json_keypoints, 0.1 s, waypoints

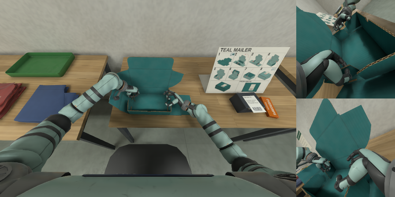R 439 -98 87, -5 99 -15, 99 7 10, 34, tips 15 7 93, 13 71 94, 5 37 62. L 480 91 46, 1 1 -100, -32 95 0, 0, tips 14 -30 90, 16 -42 91, 6 -38 52. Base. Head 0 52. Camera 117 -1 596, 54 0 -84, 0 -100 0
{"right": {"points": [444.6, -216.6, 105.3, 411.5, -100.0, 84.5, 465.6, -96.3, 90.2], "thumb": [14.7, 7.0, 92.9], "index": [12.9, 71.5, 94.2], "middle": [5.1, 36.6, 62.5]}, "left": {"points": [479.4, 89.9, 165.9, 476.9, 100.0, 45.9, 483.3, 81.0, 45.8], "thumb": [14.2, -30.0, 90.2], "index": [16.3, -41.7, 90.8], "middle": [5.6, -38.1, 51.7]}, "base": [0.0, 0.0, 0.000], "head": [-0.001, 0.902]}

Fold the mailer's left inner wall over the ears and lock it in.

{"right": {"points": [454.3, -216.6, 99.8, 420.6, -100.0, 79.6, 475.2, -96.4, 83.8], "thumb": [12.7, 6.8, 93.5], "index": [12.8, 72.2, 94.2], "middle": [5.1, 36.5, 62.7]}, "left": {"points": [480.6, 91.5, 157.5, 477.1, 101.5, 37.5, 483.4, 82.6, 37.4], "thumb": [17.5, -48.9, 79.0], "index": [20.3, -25.4, 77.3], "middle": [5.3, -36.8, 53.2]}, "base": [0.4, 0.4, 0.000], "head": [-0.008, 0.897]}
